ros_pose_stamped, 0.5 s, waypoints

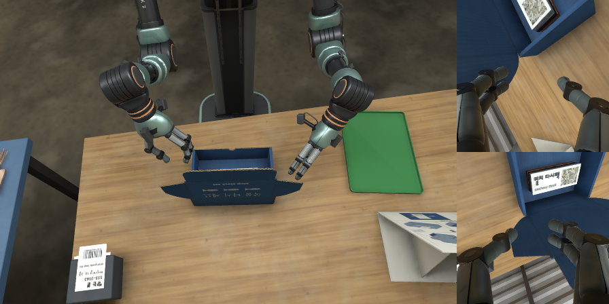R 568 -144 227, 30 29 -91, 5 94 32, 43, tips 0 -31 145, 12 30 146, -12 29 146. L 574 190 149, 42 -43 -80, -64 48 -60, 70, tips 0 44 145, 12 -42 147, -12 -43 147. Base. Camera 904 24 922, -44 -4 -90, 1 100 -5
right_pose: {position: {x: 0.5678, y: -0.1438, z: 0.2268}, orientation: {x: 0.050, y: 0.975, z: 0.158, w: 0.146}}
right_gripper: {position: 0.0433}
right_thumb: {thumb_x: 0.0000, thumb_y: -0.0308, thumb_z: 0.1452}
right_index: {index_x: 0.0115, index_y: 0.0298, index_z: 0.1463}
right_middle: {middle_x: -0.0115, middle_y: 0.0294, middle_z: 0.1463}
left_pose: {position: {x: 0.5736, y: 0.1900, z: 0.1485}, orientation: {x: -0.412, y: 0.854, z: -0.301, w: 0.101}}
left_gripper: {position: 0.0698}
left_thumb: {thumb_x: 0.0000, thumb_y: 0.0442, thumb_z: 0.1454}
left_index: {index_x: 0.0115, index_y: -0.0424, index_z: 0.1465}
left_middle: {middle_x: -0.0115, middle_y: -0.0430, middle_z: 0.1469}
base: {forward: 0.0000, left: 0.0000, turn_left: 0.000}

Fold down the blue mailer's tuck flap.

right_pose: {position: {x: 0.5799, y: -0.1478, z: 0.2379}, orientation: {x: 0.165, y: 0.950, z: 0.261, w: 0.037}}
right_gripper: {position: 0.0344}
right_thumb: {thumb_x: 0.0000, thumb_y: -0.0268, thumb_z: 0.1452}
right_index: {index_x: 0.0115, index_y: 0.0258, index_z: 0.1463}
right_middle: {middle_x: -0.0115, middle_y: 0.0254, middle_z: 0.1463}
left_pose: {position: {x: 0.5687, y: 0.1733, z: 0.1953}, orientation: {x: -0.443, y: 0.831, z: -0.330, w: -0.069}}
left_gripper: {position: 0.0455}
left_thumb: {thumb_x: 0.0000, thumb_y: 0.0322, thumb_z: 0.1454}
left_index: {index_x: 0.0115, index_y: -0.0304, index_z: 0.1465}
left_middle: {middle_x: -0.0115, middle_y: -0.0310, middle_z: 0.1469}
